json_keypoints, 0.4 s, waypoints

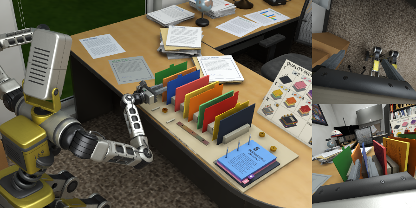R 630 -133 868, 98 -22 0, -22 -98 0, 22. L 309 331 919, 0 0 -100, 0 -100 0, 110. Base. Camera -665 -1153 1972, 62 51 -59, 65 -76 2
{"right": {"points": [513.3, -106.3, 868.1, 635.0, -112.1, 867.8, 625.6, -153.4, 868.0]}, "left": {"points": [309.1, 331.2, 1039.1, 309.0, 266.1, 919.1, 309.1, 396.1, 919.1]}, "base": [0.0, 0.0, 0.000]}

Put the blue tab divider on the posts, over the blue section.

{"right": {"points": [553.3, -114.8, 866.7, 675.0, -120.7, 866.5, 665.7, -162.0, 866.6]}, "left": {"points": [309.3, 331.2, 1039.0, 309.2, 266.1, 919.0, 309.3, 396.1, 919.0]}}
